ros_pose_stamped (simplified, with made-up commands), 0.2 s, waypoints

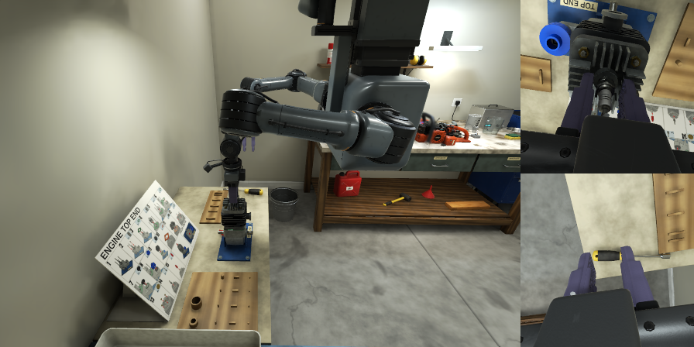R 399 -326 301, -1 26 -97, 100 0 -1, 30. L 439 2 236, 0 0 -100, 0 100 0, 30. Base. Camera 326 835 772, 1 -89 -46, -100 -2 0
right_pose: {position: {x: 0.3990, y: -0.3259, z: 0.3012}, orientation: {x: -0.701, y: -0.701, z: -0.090, w: 0.094}}
right_gripper: {position: 0.0299}
left_pose: {position: {x: 0.4388, y: 0.0024, z: 0.2361}, orientation: {x: -0.002, y: -1.000, z: -0.001, w: 0.002}}
left_gripper: {position: 0.0296}
base: {forward: 0.0000, left: 0.0000, turn_left: 0.000}

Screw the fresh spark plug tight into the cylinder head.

right_pose: {position: {x: 0.3991, y: -0.3259, z: 0.3015}, orientation: {x: -0.701, y: -0.701, z: -0.090, w: 0.094}}
left_pose: {position: {x: 0.4395, y: 0.0017, z: 0.2361}, orientation: {x: 0.235, y: -0.972, z: -0.001, w: 0.002}}
base: {forward: 0.0000, left: -0.0001, turn_left: 0.000}
